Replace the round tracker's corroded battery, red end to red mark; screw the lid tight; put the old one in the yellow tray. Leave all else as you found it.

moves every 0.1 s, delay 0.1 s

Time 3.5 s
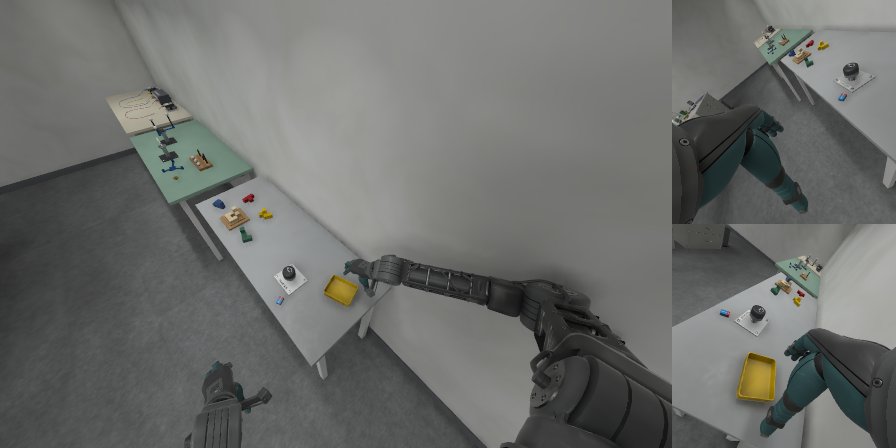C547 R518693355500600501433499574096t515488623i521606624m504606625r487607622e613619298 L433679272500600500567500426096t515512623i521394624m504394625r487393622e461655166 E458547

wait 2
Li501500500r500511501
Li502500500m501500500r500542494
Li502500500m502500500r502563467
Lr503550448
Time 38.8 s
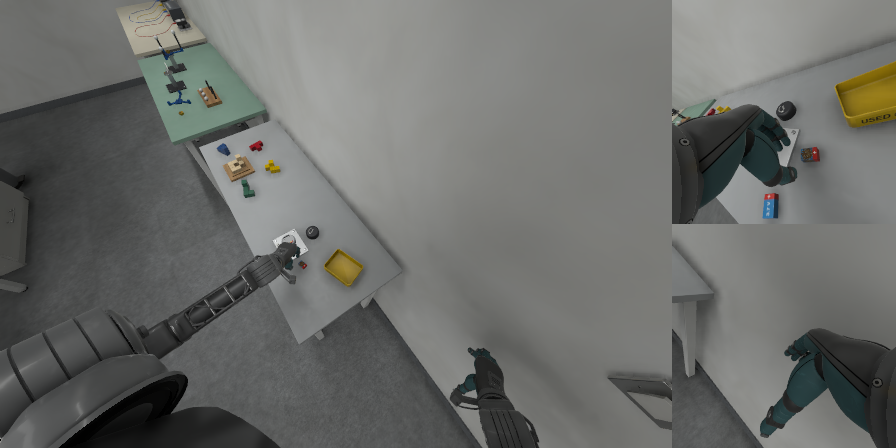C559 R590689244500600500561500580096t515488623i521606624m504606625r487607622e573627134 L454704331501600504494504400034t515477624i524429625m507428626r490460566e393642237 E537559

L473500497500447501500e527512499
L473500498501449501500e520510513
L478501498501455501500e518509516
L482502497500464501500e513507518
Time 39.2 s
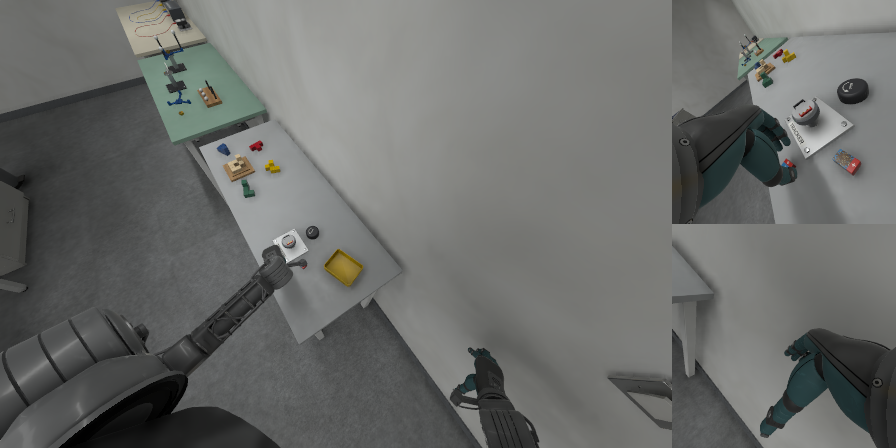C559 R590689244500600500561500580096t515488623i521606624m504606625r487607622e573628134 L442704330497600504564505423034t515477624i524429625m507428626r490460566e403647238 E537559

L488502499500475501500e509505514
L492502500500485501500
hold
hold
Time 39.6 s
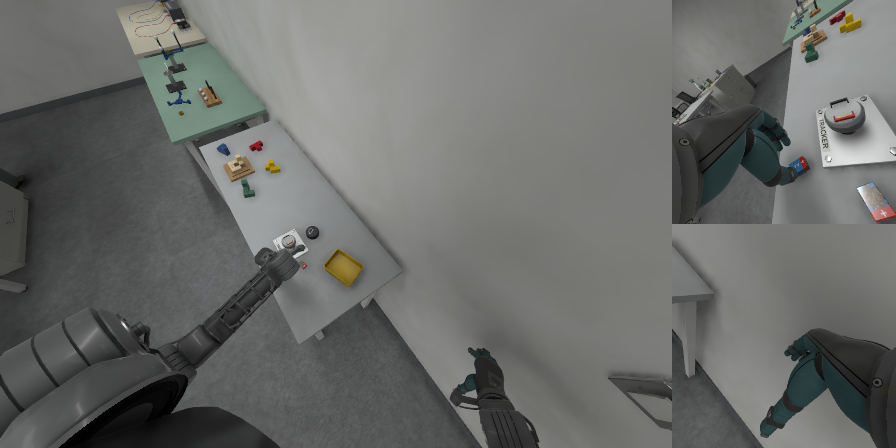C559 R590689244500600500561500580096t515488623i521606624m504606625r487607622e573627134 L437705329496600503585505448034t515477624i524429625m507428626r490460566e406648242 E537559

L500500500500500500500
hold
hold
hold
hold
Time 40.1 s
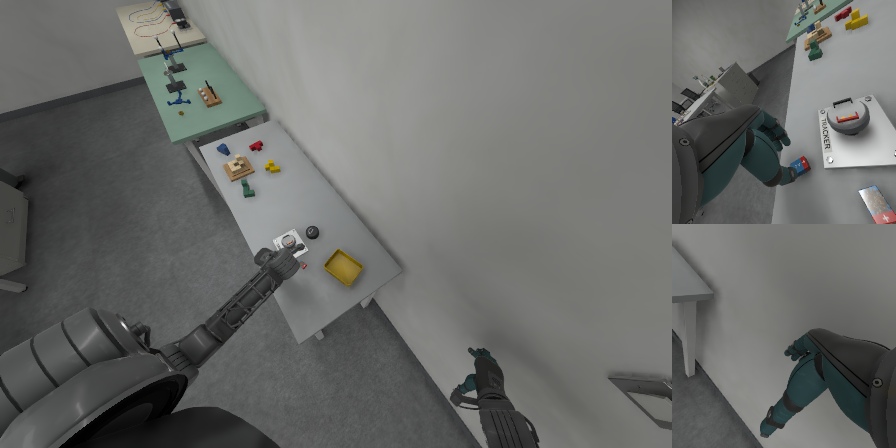C559 R590689244500600500561500580096t515488623i521606624m504606625r487607622e573627134 L437705329496600503586505448034t515478624i524429625m507428626r490460566e406648242 E537559

L500503500
L500507500
L500513500e498499506
L500517500e497499507
L499518501e500500505
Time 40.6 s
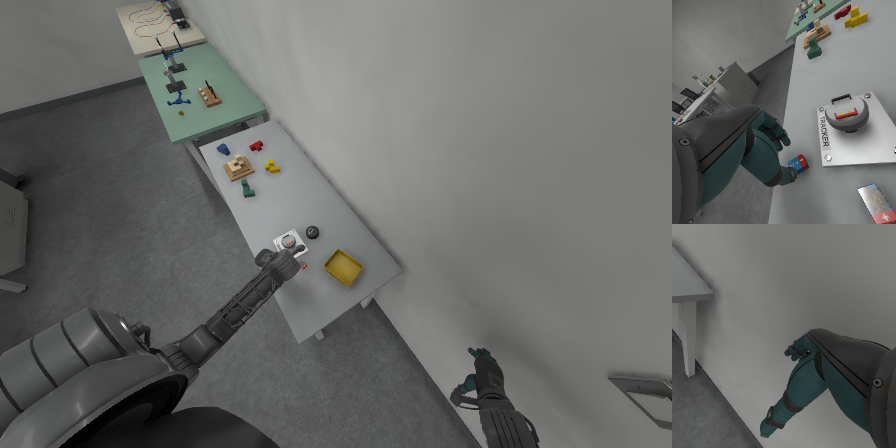C559 R590689244500600500561500580096t515488623i521606624m504606625r487607622e573627134 L437709329495600503585505448034t515478624i524429625m507428626r490460566e405648243 E537559

L500517500t500494500i500504500m500506500
L501512500
L501507500t500495500i500504500m500506500
L500503500t500495500i500504500m500506500
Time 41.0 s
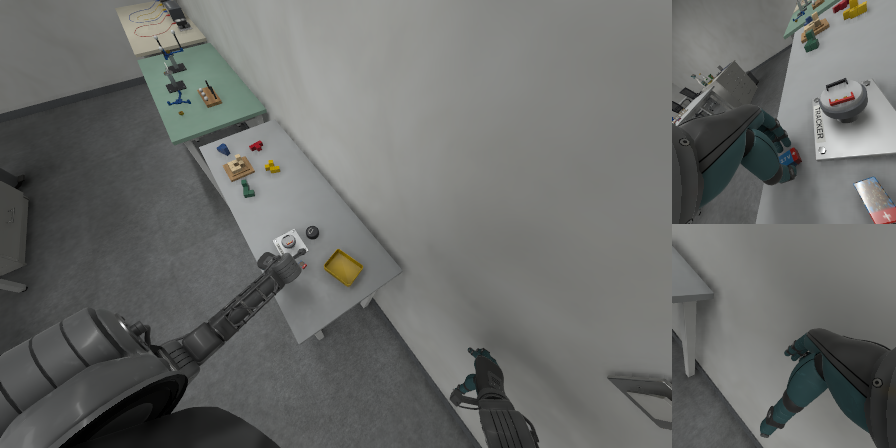C559 R590689244500600500561500580096t515488623i521606624m504606625r487607622e573627134 L437715329496600503585505448025t515473624i524432625m507434626r490460566e406648244 E537559

Lt500496500i500504500m500506500
Lt500498500i500505500m500503499
Lt500501500i500505500m500500499
Lt500495499i499501500m500504499
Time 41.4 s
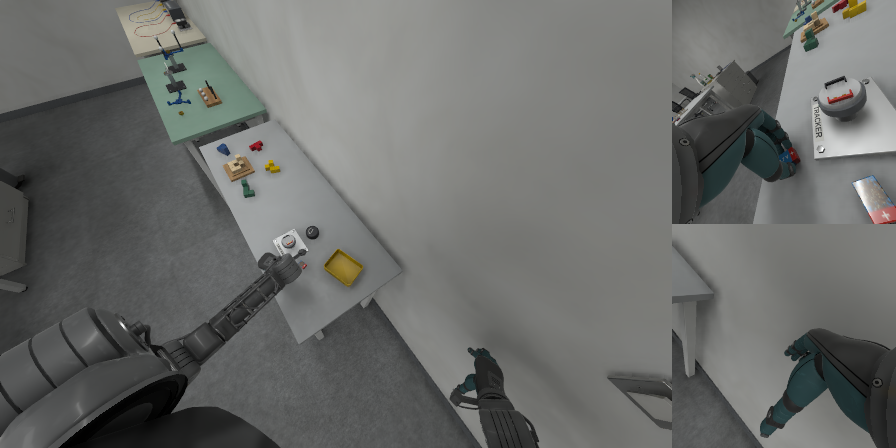C559 R590689244500600500561500580096t515488623i521606624m504606625r487607622e573628134 L437716329496600503585505448020t515471625i524436626m507437626r490460566e406648244 E537559

Lt501485496i499503499m499508498r500500498
L500500500t502478493i499507497m499511496r500500497
L500496500t502477492i499509497m499512495r500500497
L500490500i499510496r500500497
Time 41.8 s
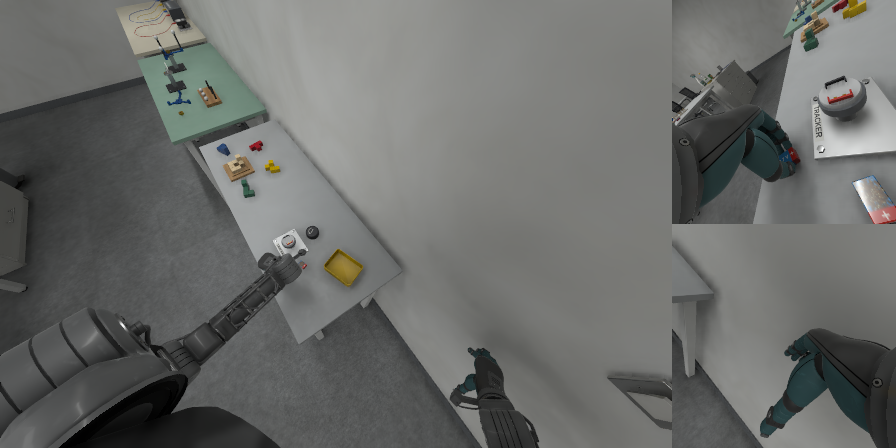C559 R590689244500600500561500580096t515488623i521606624m504606625r487607622e573628134 L437715329496600503585505448017t515469624i524437625m506438626r490460564e406648244 E537559

L500480500i498510497r500500497
L500472501r500500497
L500466502499502500500r500500497e491497502
L501465504499507501500
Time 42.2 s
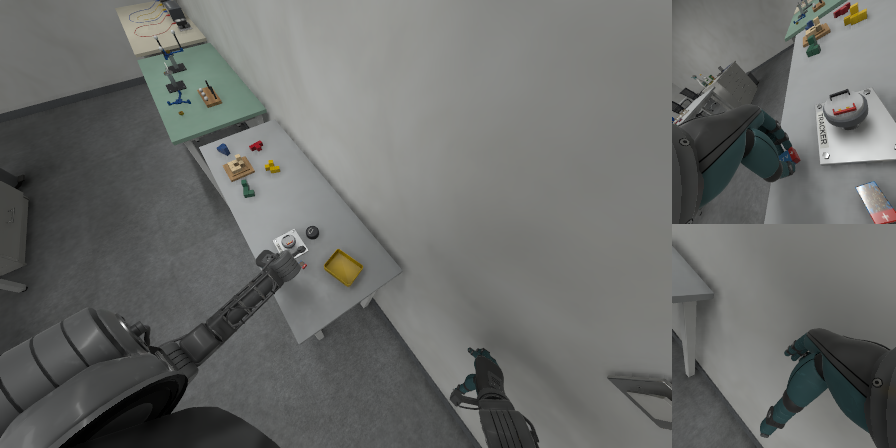C559 R590689244500600500561500580096t515488623i521606624m504606625r487607622e573627134 L437706329496600503585505448017t515469624i523437625m506438626r490460560e404647243 E537559

L504471508499518501500r500499497
L507480513498530502500
L509490519497543503500e458479520
L511496523497552503500r500499499e450471528
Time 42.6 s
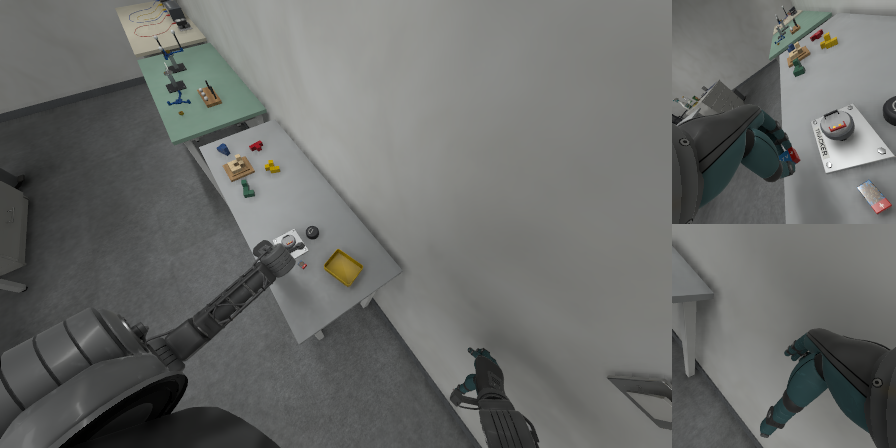C559 R590689244500600500561500580096t515488623i521606624m504606625r487607622e573627134 L439695334494600502564505423017t515469624i523437625m506438626r490459557e392642249 E537559

L512499525498556504500e449463535
L512500525499557504500e453455542
L513501525500558504500e459447550
L512501524501557503500e468441559
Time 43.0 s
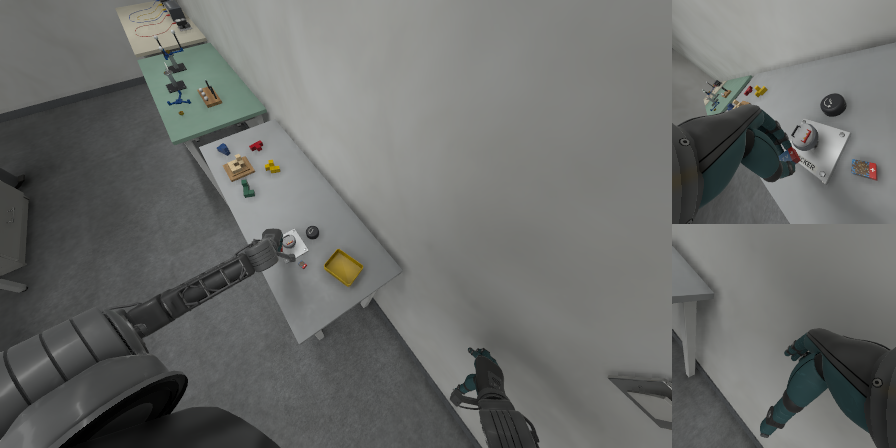C559 R590689244500600500561500580096t515488623i521606624m504606625r487607622e573627134 L444695344490599506486505401017t515469624i523437625m506438626r490458556e372624266 E537559

L511502522502552502500e481440562
L509504520502545501500e495445558
L506506516501533501500
L502507511501521500500
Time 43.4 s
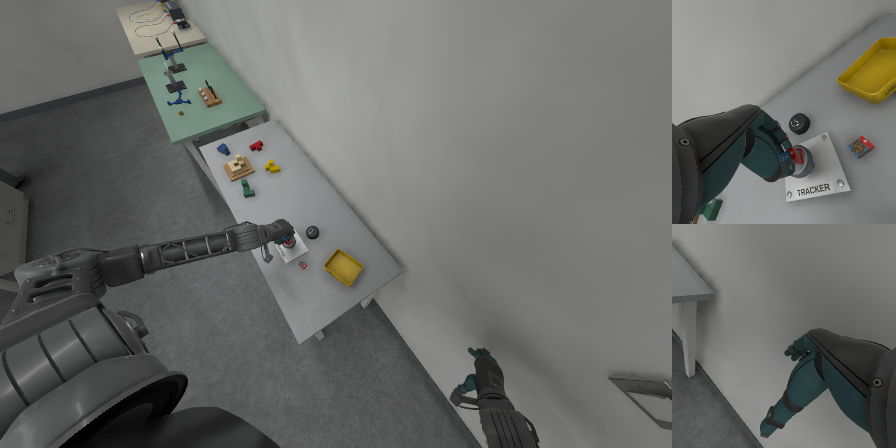C559 R590689244500600500561500580096t515488623i521606624m504606625r487607622e573627134 L449696353493599515424505435017t515469624i523437625m506438626r490458556e369603289 E537559

L500507505501510500500
L499506501
Lt500478493i499510497r500499500
hold
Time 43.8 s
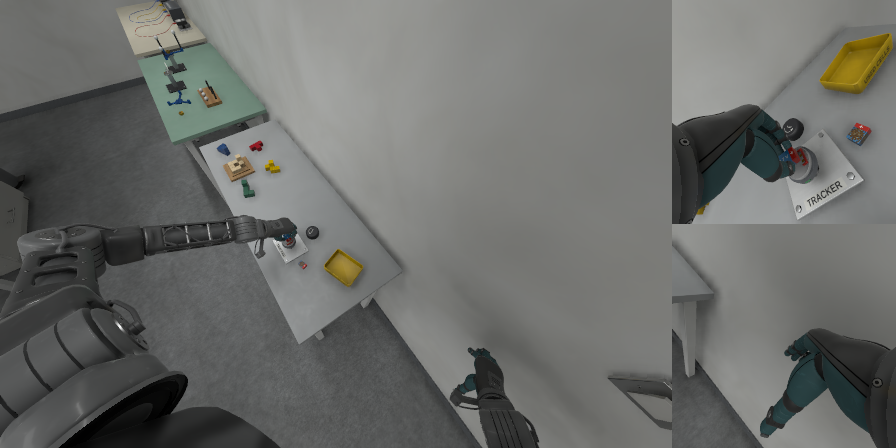C559 R590689244500600500561500580096t515488623i521606624m504606625r487607622e573627134 L450699355495598517416505446017t515469624i523437625m506438626r490458556e370601292 E537559

L500500501
hold
hold
hold
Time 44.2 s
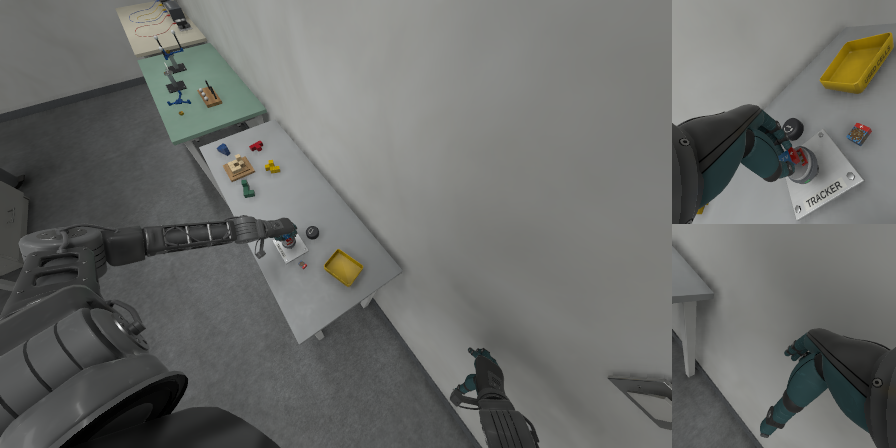C559 R590689244500600500561500580096t515488623i521606624m504606625r487607622e573627134 L450699355495598517416505446017t514469625i523437625m506438626r490457556e370601292 E537559

hold
L500502499501501500500
L500504498502502501500
L500504498502502501500
L500503500
L501502500
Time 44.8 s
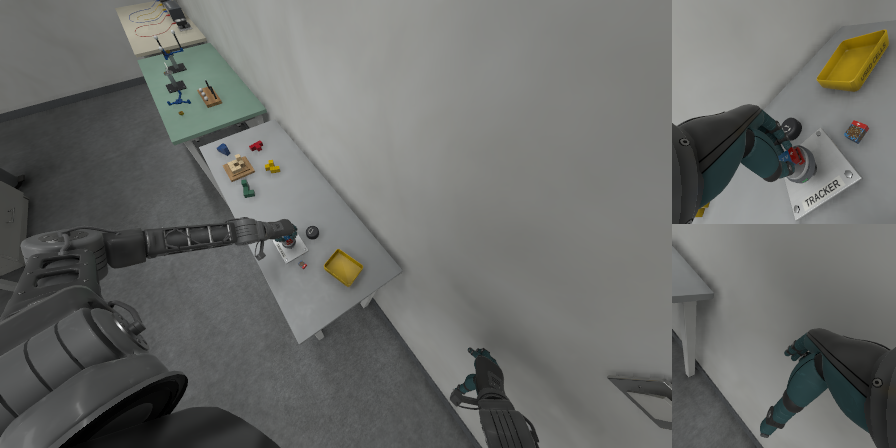C559 R590689244500600500561500580096t515488623i521606624m504606625r487607622e573627134 L450700355494598519415505448017t514469625i523437625m506438626r490457556e370603292 E537559

L501501499
L502500497
L501500498499500500500
L501501500496500497500t503478492
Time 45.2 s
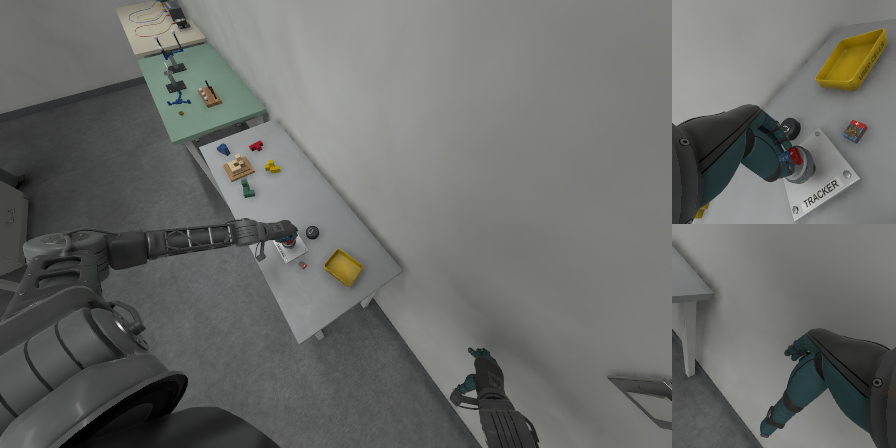C559 R590689244500600500561500580096t515488623i521606624m504606625r487607622e573627134 L450700354494598519415505448017t514469625i523437625m506438626r490457556e370603291 E537559

L500502501492500495500
L499503501490500494500
L499503501491500494500
L498503501494500496500
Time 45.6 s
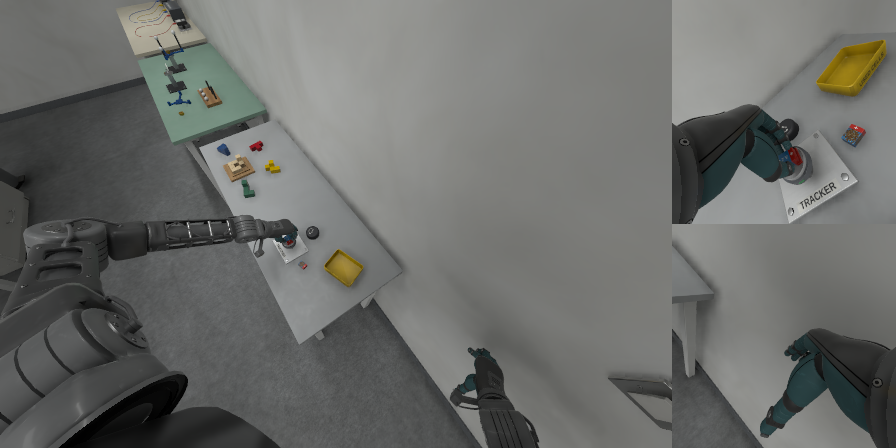C559 R590689244500600500561500580096t515488623i521606624m504606625r487607622e573628134 L450701355501600509415505447017t514469624i523437625m506438626r490457556e373597298 E537559

L499503501
L499503500
hold
hold
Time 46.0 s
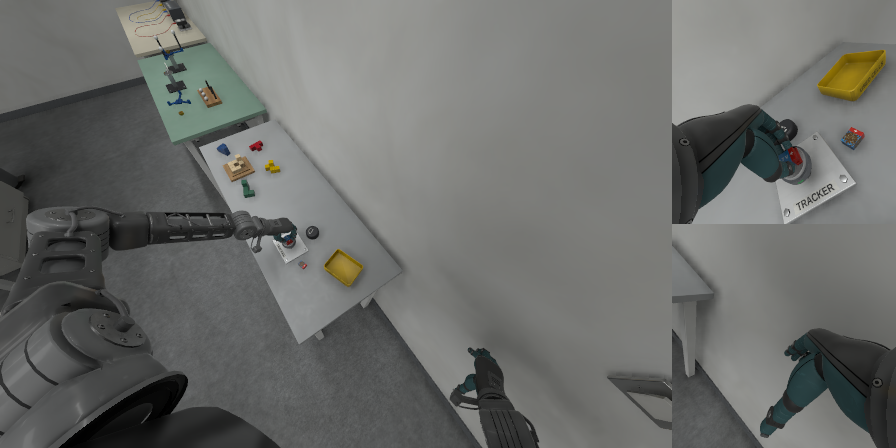C559 R590689244500600500561500580096t515488623i521606624m504606625r487607622e573628134 L450701355504600505415506447017t514469624i523437625m506438626r490457556e373595300 E537559

L500501500t501485496i499506498m500508497
L499498500t500497499i500501499m500502499
L499495500t500501500i500498500m500499500
L500492500t500504500i500497500m500497500
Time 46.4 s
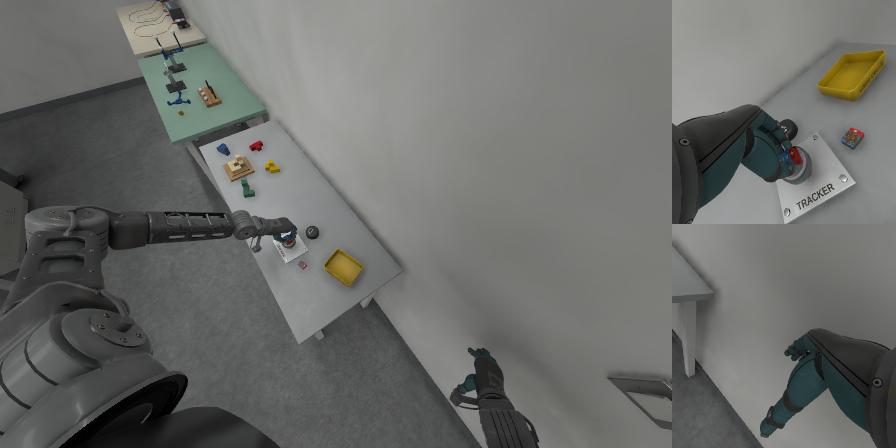C559 R590689244500600500561500580096t515488623i521606624m504606625r487607622e573627134 L450701355503600505415506447020t514470625i524436625m507436626r490457556e373595300 E537559

L500489500t500506500i500494500m500493499r500501501
L499490500t500506500i500495500r500502505
L495493497t501503500r500501505
L490496495m500499500r500501505
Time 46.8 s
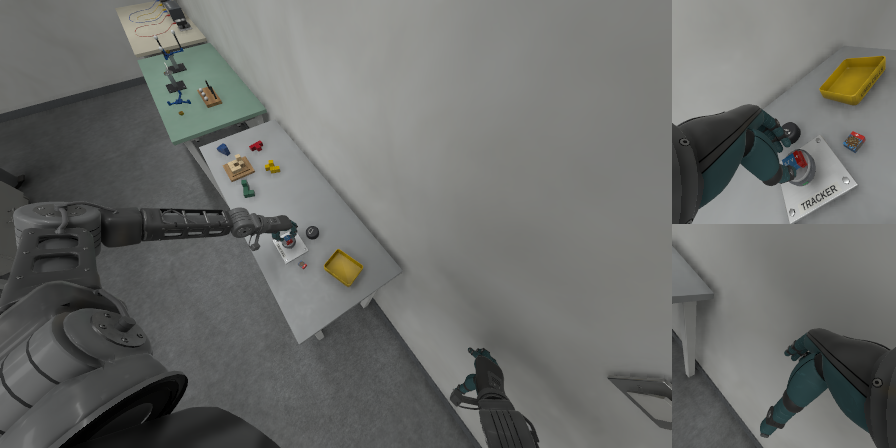C559 R590689244500600500561500580096t515488623i521606624m504606625r487607622e573628134 L449697355503600505415506447031t514476625i524430625m507430625r490459560e372591300 E537559

L488499493r500501505
L490502494r500501504
L494506496r500501503
L498509498
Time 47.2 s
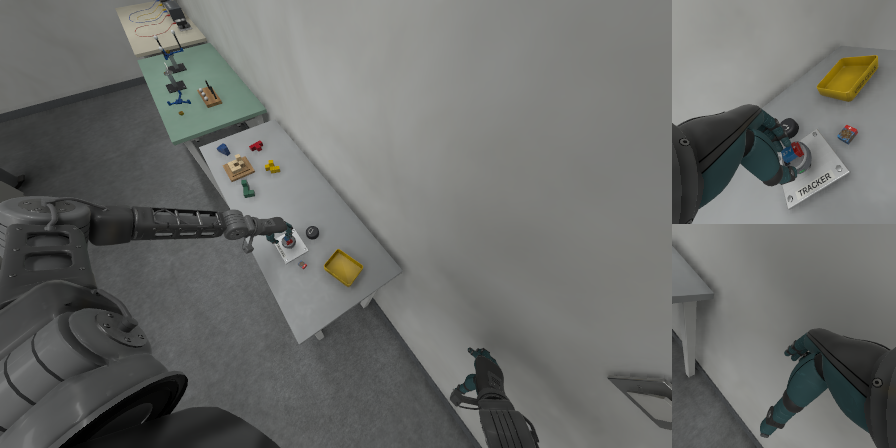C559 R590689244500600500561500580096t515488623i521606624m504606625r487607622e573627134 L445697352503600505415506447032t515476625i524430625m507430625r490460565e371588300 E537559

L500511499r500500501
L501510500
L499508500
Li500497501
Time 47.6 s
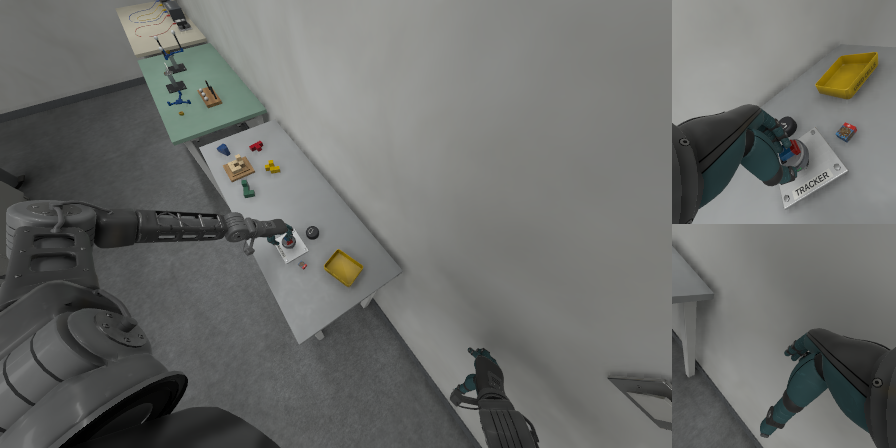C559 R590689244500600500561500580096t515488623i521606624m504606625r487607622e573628134 L445700353505600506415507447029t515476625i524433624m506433624r490460566e371590299 E537559

Li500496502m500496502
hold
Li500495502m500495502
Li500494502
hold
L498505499i500493502m500496502
L498502499i500492502m500496502
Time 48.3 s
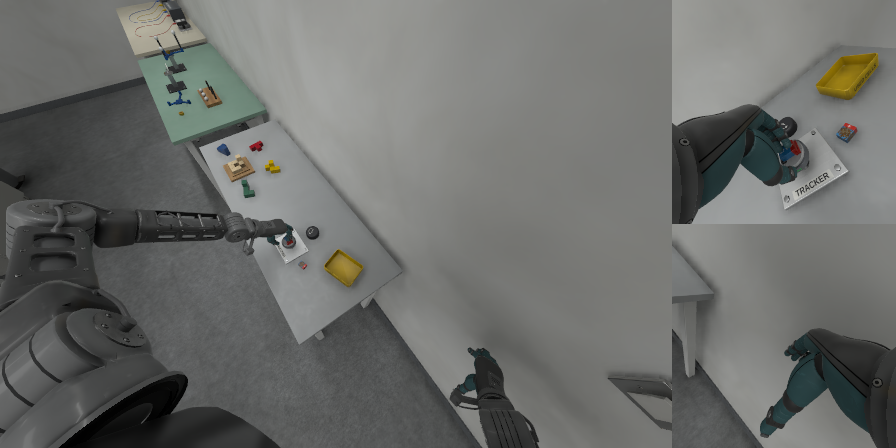C559 R590689244500600500561500580096t515488623i521606624m504606625r487607622e573628134 L445699353505600506415507447030t515476625i524433625m506431625r490460566e371590300 E537559

L500497500499498501500
L503491501499495501500
L509489504499489501500i500500499m500501499
L513490508499483501500i500504499m500502499
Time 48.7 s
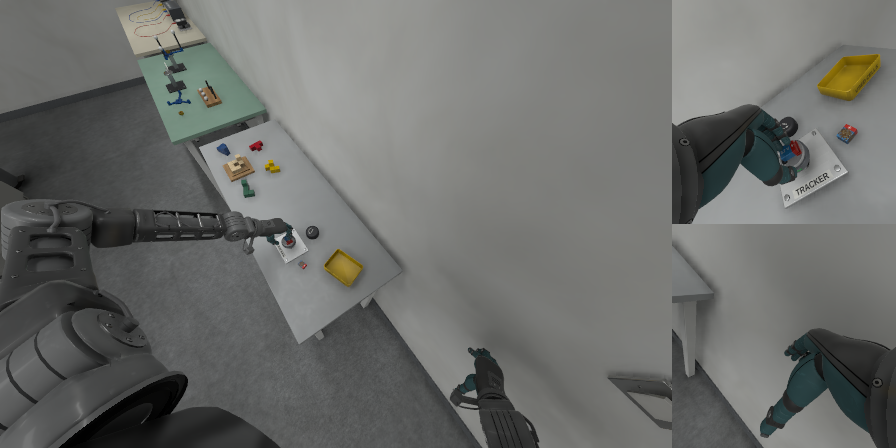C559 R590689244500600500561500580096t515488623i521606624m504606625r487607622e573627134 L446697353504600504418506443035t515476625i524426627m506427627r490460566e370591297 E537559

L518493512499474501500t500510500i500494499m500493499
L526496518499463501500t500519500i500484499m500483499e513562475
L531500522499454501500e533578475
L537501525499449500500e555581482
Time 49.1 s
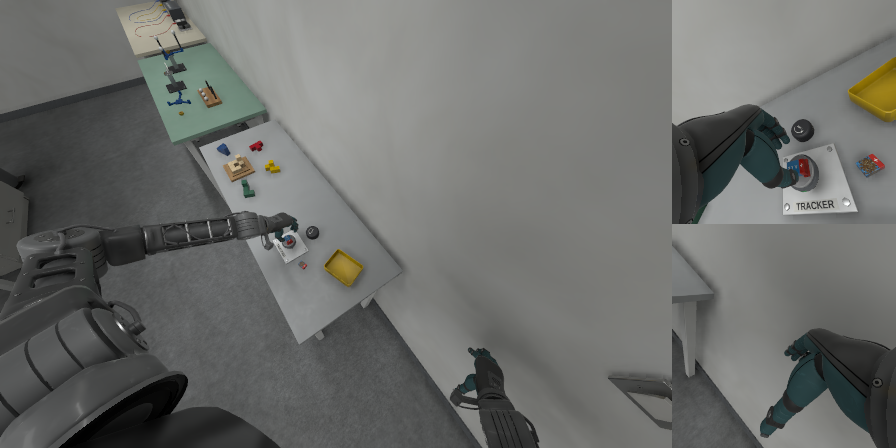C559 R590689244500600500561500580096t515488623i521606624m504606625r487607622e573627134 L454695359501600503451503413058t515489625i524416626m506417626r490460566e375614288 E537559

L537503524499449500500m500497500e571570491
L534507521499455500500e575552499
L529512516499463500500e569533504
L521516510499475500500
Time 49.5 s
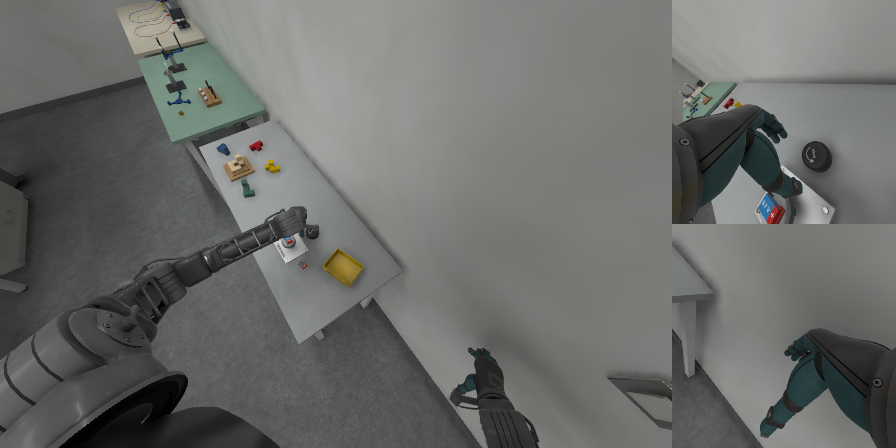C559 R590689244500600500561500580096t515488623i521606624m504606625r487607622e573628134 L467697368500600500519500402069t515495625i524412625m506411625r490460566e404637286 E537559

L513517506500486500500
L505515503500494501500
L502510501
L501505500
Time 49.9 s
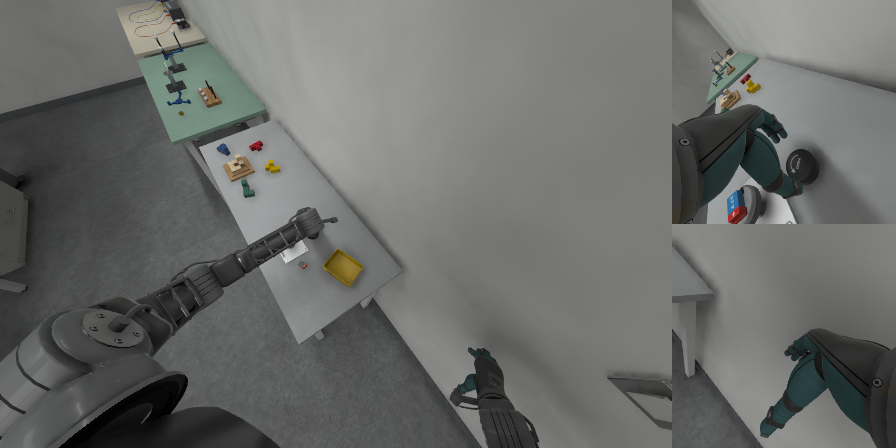C559 R590689244500600500561500580096t515488623i521606624m504606625r487607622e573628134 L472704370500600499538500407069t515495625i524412625m506411625r490460566e414640287 E537559

hold
hold
hold
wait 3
L500503500
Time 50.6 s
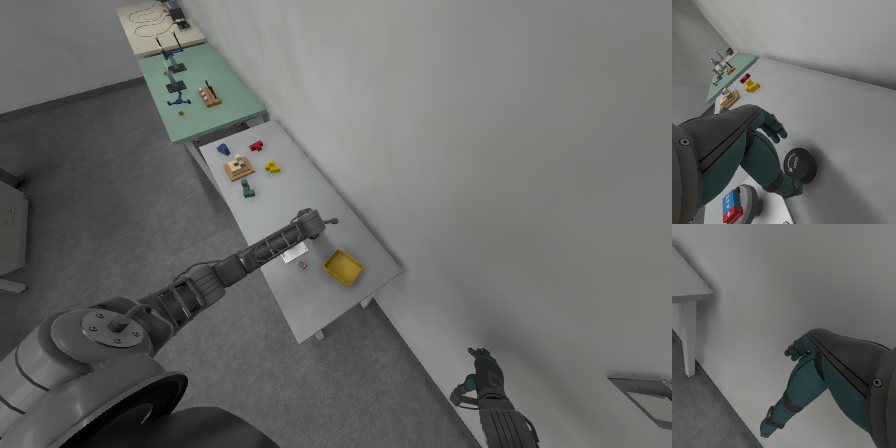C559 R590689244500600500561500580096t515488623i521606624m504606625r487607622e573627134 L472704370500600500537500407069t515495625i524412625m506411625r490460566e414640287 E537559

L500507500
L501512500
L501516500t500495500i500506500m500505500
L501518500
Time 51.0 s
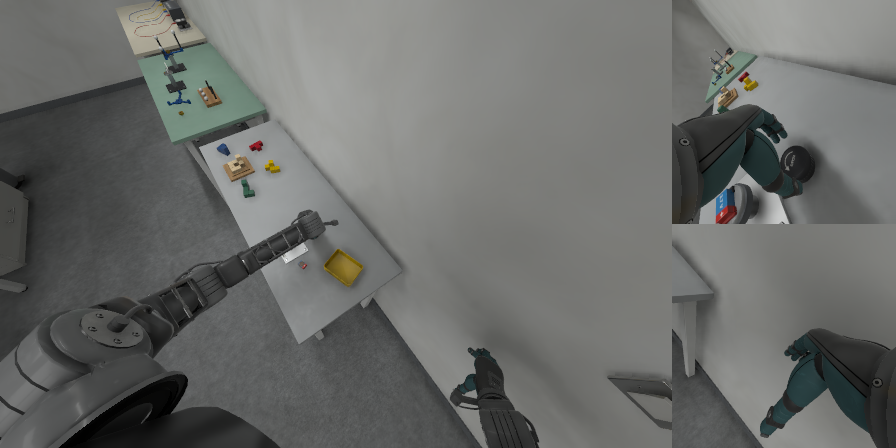C559 R590689244500600500561500580096t515488623i521606624m504606625r487607622e573627134 L472709370500600499537500407067t515494625i524413625m506412625r490460566e415640286 E537559

L500517500i500506500m500505500
L500513500t500496500i500506500m500505500
L500508500501500499500t500496500i500505500m500505500
Lt500496500i500505500m500505500
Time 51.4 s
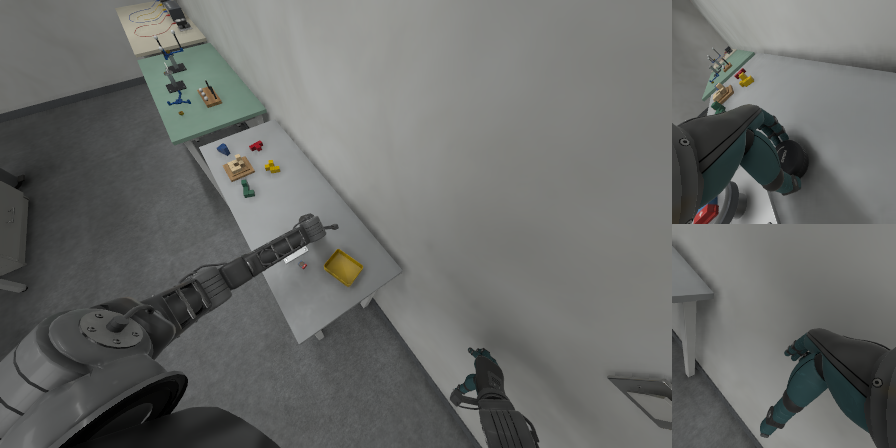C559 R590689244500600500561500580096t515488623i521606624m504606625r487607622e573628134 L472715370500600500537500407055t515490624i524420625m506419625r490460566e417641286 E537559

L500502500500500500500t500501500i500499500m500505500
L500501500t500499500i500500501m500501500
Lt500491499i500503500m500502499r500500499
Lt501482498i499508499m500505498r500500497
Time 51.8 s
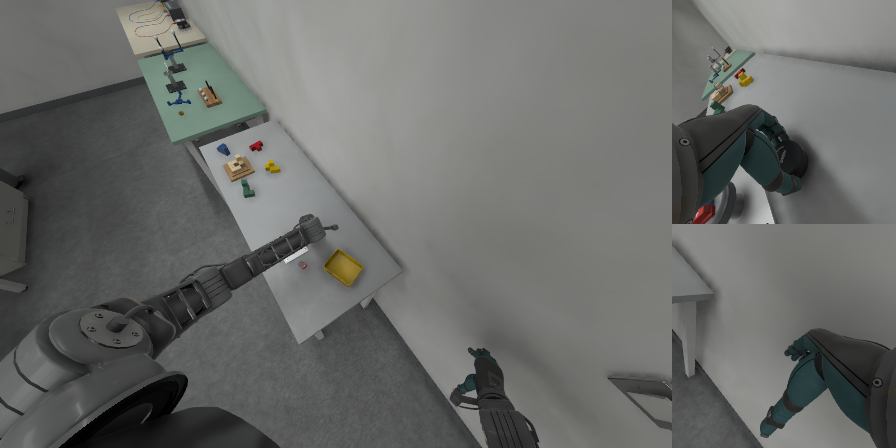C559 R590689244500600500561500580096t515488623i521606624m504606625r487607622e573627134 L472715370500600500537500407054t515490624i524421626m506421625r490460566e417641286 E537559

Lt501480498i499509499m500508498
L500499500i499509499m500509498r500500497
L500496500t501480497i499511498m500510498r500500497
L500490500r500500497
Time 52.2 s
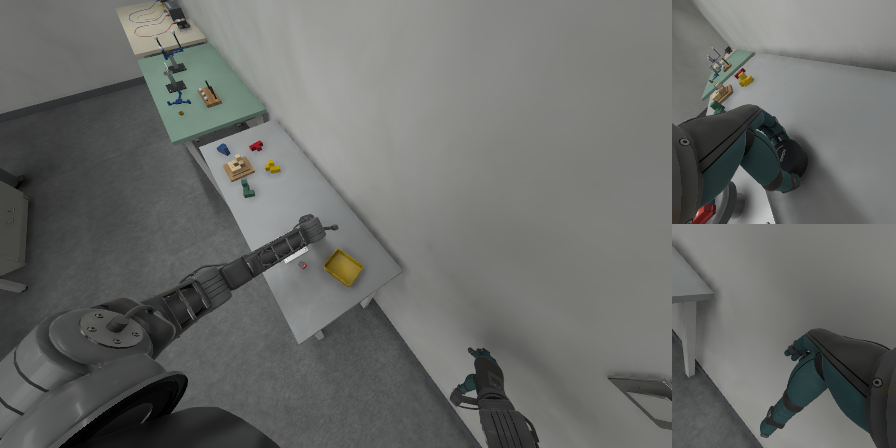C559 R590689244500600500561500580096t515488623i521606624m504606625r487607622e573627134 L472715370500600500537500407051t515487624i524421625m506421625r490460562e417641286 E537559

L500481501r500500497
L500474500
L499467499500498500500i499510499r500499497
L497464498500495500500e490495504
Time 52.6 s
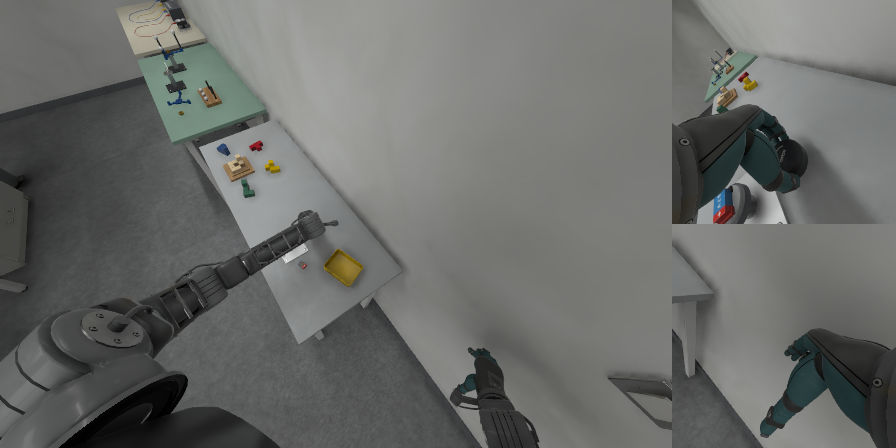C559 R590689244500600500561500580096t515488623i521606624m504606625r487607622e573627134 L472704370500600500538500408051t515488624i524422625m506422625r490459558e414640286 E537559

L493468496500488500500
L487475492499478500500i499511499r500499499
L481485487499466500500
L475492483500457500500
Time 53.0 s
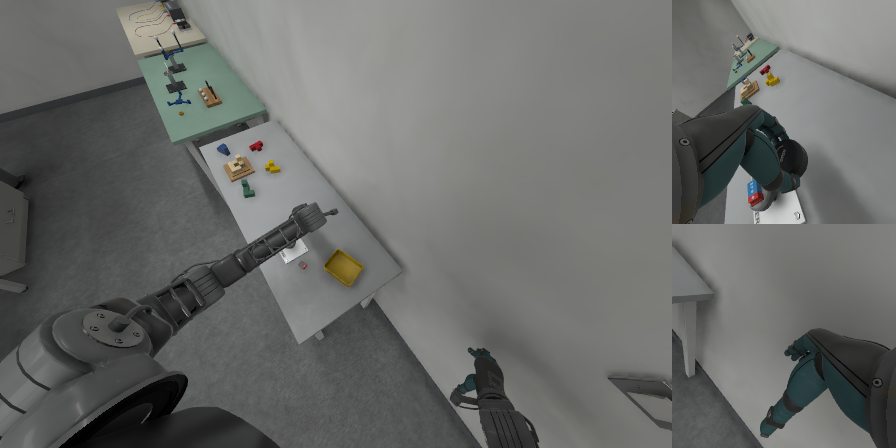C559 R590689244500600500561500580096t515488623i521606624m504606625r487607622e573628134 L467693367501600500565499424051t515488624i524422626m506422625r490458557e415641285 E537559

L472496481500451501500r499499499
L470499480499449501500e524507494
L474501483500455501500e520504496
L479502487500463501500e530507489
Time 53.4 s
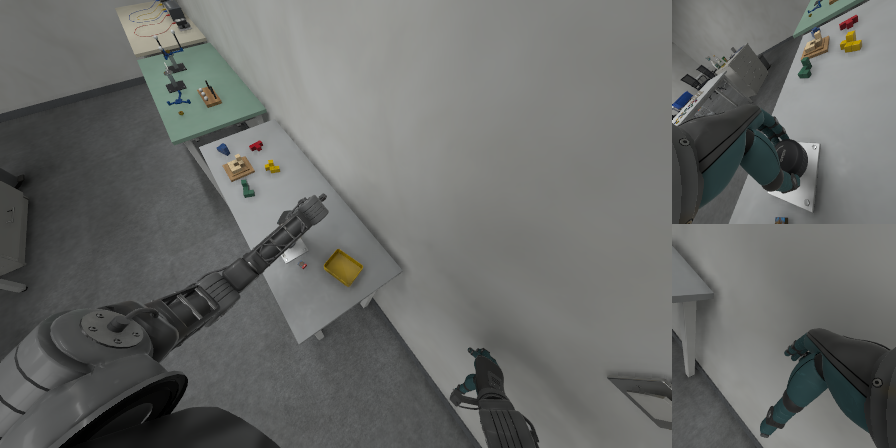C559 R590689244500600500561500580096t515488623i521606624m504606625r487607622e573628134 L455692359501600500598499483051t515488624i524422626m506422625r489457556e424644282 E537559

L484503489500470501500e543509480
L488506490499477500500e542507482
L492507493499485501500e528502489
L495506497500493501500
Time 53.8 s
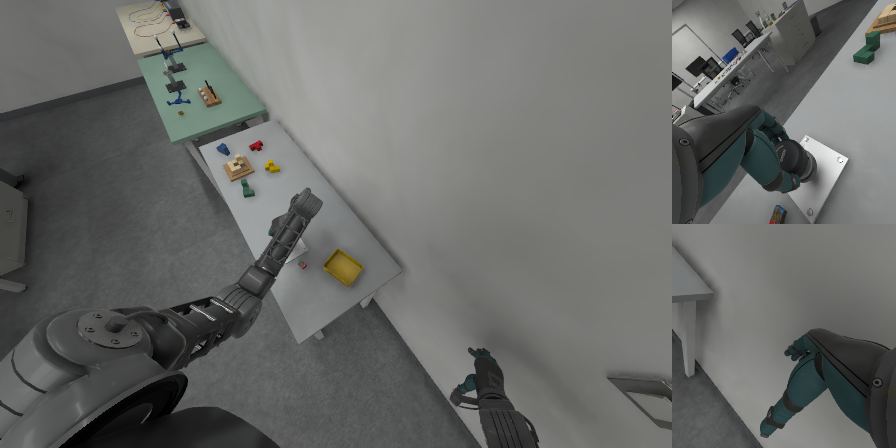C559 R590689244500600500561500580096t515488623i521606624m504606625r487607622e573627134 L449694355501600500598499518051t515488624i524422626m506422625r489457556e439647275 E537559

hold
L500502499
hold
L500501500
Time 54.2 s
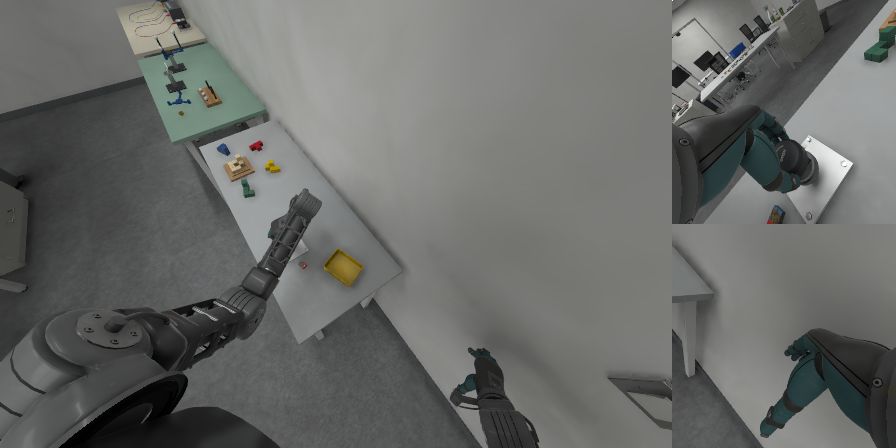C559 R590689244500600500561500580096t515488623i521606624m504606625r487607622e573627134 L449695354500600500598500519051t515488624i524422626m506422625r489457556e439647275 E537559

hold
hold
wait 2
L501502500
L501505500
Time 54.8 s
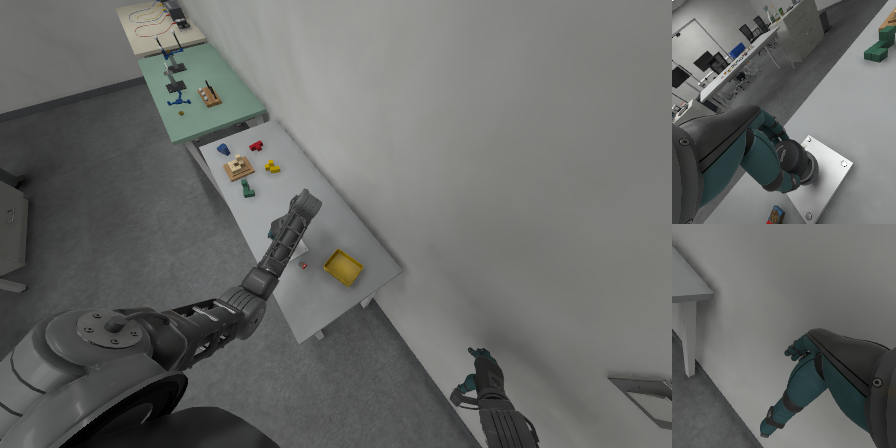C559 R590689244500600500561500580096t515488623i521606624m504606625r487607622e573627134 L449695354500600500598500519051t515488624i524422626m506422625r489457556e439647275 E537559

L501509500
L501511500
L501511500
L500510500
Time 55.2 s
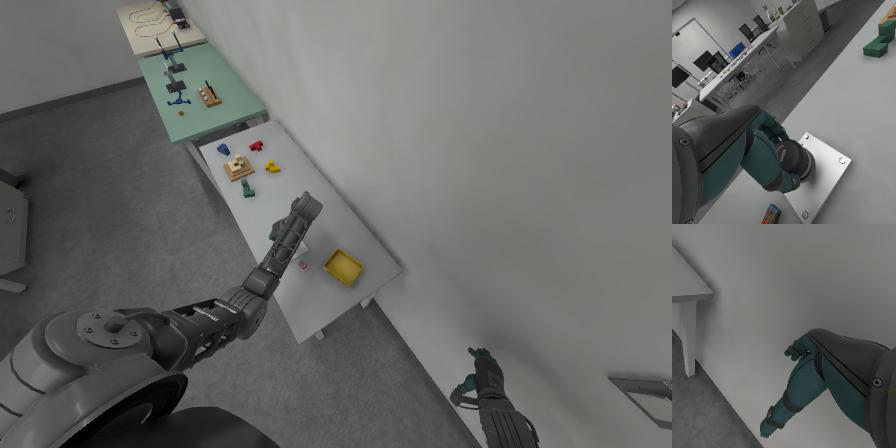C559 R590689244500600500561500580096t515488623i521606624m504606625r487607622e573627134 L449699354500600500598500519051t515488624i524422626m506422625r489457556e440647275 E537559

L500508500
L500505501500501500500
L500504501500506500500
L499503501500513500500
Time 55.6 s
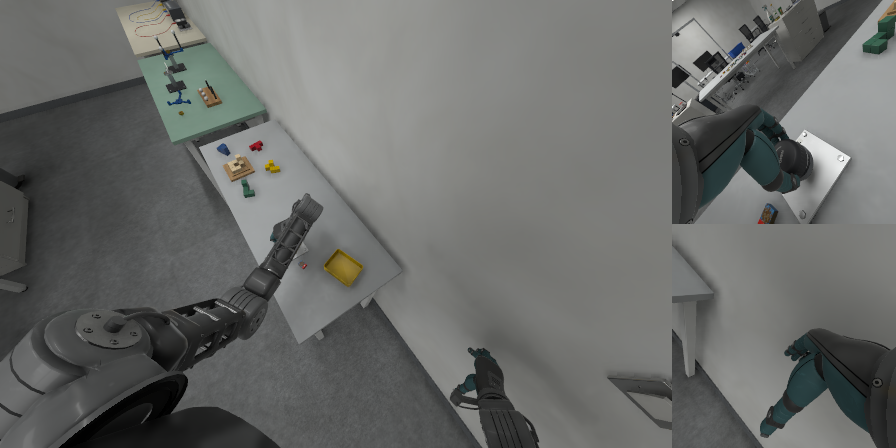C559 R590689244500600500561500580096t515488623i521606624m504606625r487607622e573628134 L449701354500600500599501516051t515488624i523422625m506422625r489457556e440647275 E537559

L499503501500525499500
L499503502500537499500
L500501501500547499500e447504481
L500501501500554500500
